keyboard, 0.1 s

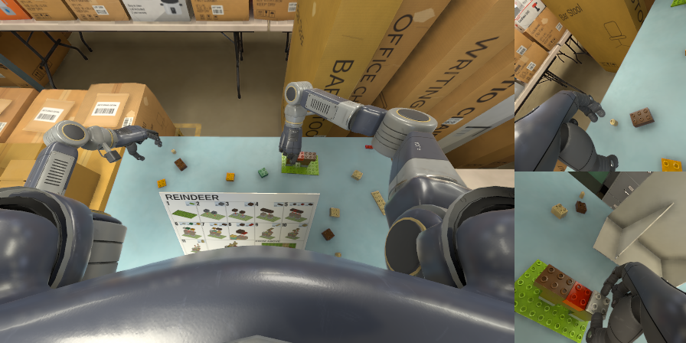R 136 645 361, 1 100 8, -10 8 -99, 16, tips 17 25 107, 18 67 108, 6 45 63, -10 43 56, -22 42 50. L -399 596 350, 0 100 0, -57 0 -82, 60, tips 15 -9 124, 24 -84 126, 6 -84 125, -10 -40 66, -22 -39 59. Base. Head 0 66. Camera 1509, 0 91 40, 100 0 0

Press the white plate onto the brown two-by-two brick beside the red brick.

R> f1 x15
